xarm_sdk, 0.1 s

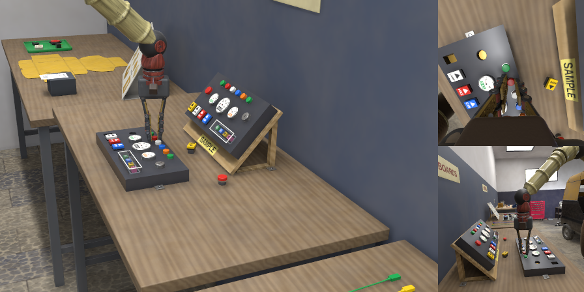R 722 -54 921, 0 0 -100, 82 -57 0, 17. Camera -248 -1361 1545, 64 67 -38, 73 -68 2
arm.set_servo_cartesian([722.1, -53.8, 920.5, -179.7, 0.0, 55.2])
arm.set_gripper_position(112)

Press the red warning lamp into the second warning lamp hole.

arm.set_servo_cartesian([722.8, -54.1, 922.7, -179.8, 0.0, 55.2])
arm.set_gripper_position(0)
